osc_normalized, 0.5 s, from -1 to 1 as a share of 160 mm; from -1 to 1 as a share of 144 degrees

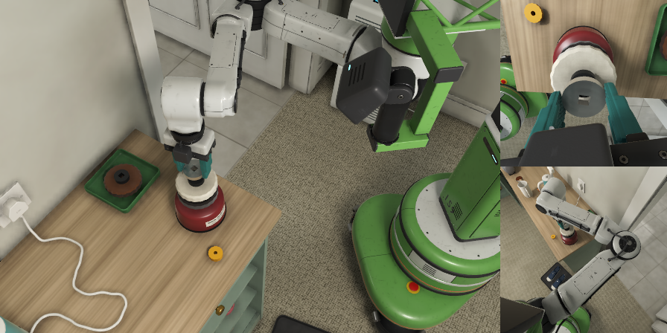R 789 73 193, 0 0 -100, 89 -45 0, 49. Base. Camera 748 694 1080, -8 -56 -82, -99 14 0

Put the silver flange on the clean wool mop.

[-0.003, 0.000, -0.078, 0.000, 0.000, 0.002, 0.18, 0.000, 0.000, 0.000]
